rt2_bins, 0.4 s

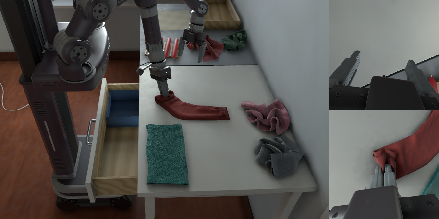R 392 -90 160, 19 -30 -93, 50 -79 36, 7. L 521 90 236, -15 -27 -95, -83 56 -3, 94. Base. Camera 320 -1126 1015, 5 74 -67, 100 -5 2

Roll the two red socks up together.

0 129 124 137 160 148 130 241 128 128 128 128 128 128 1 128 128 128
